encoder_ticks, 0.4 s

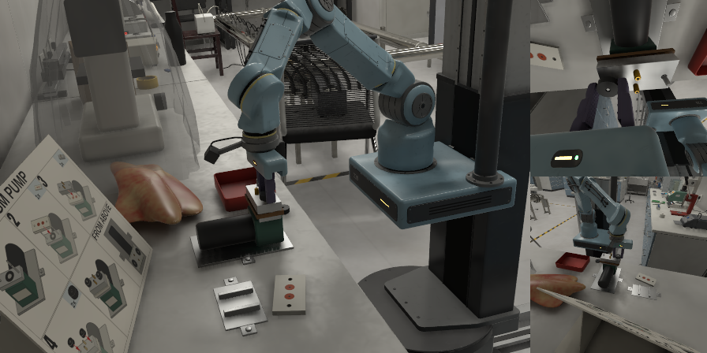R joints -13 44 41 80 -52 79 -152, 538 340 121, 0 -1 -100, 11 -99 1, 28. Torso joints 398. Camera 754 1292 570, -21 -89 -40, -96 26 -8
1905,2553,2512,2954,1451,2951,322,28,398

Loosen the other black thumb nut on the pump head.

1931,2581,2576,2938,1386,2987,116,0,400
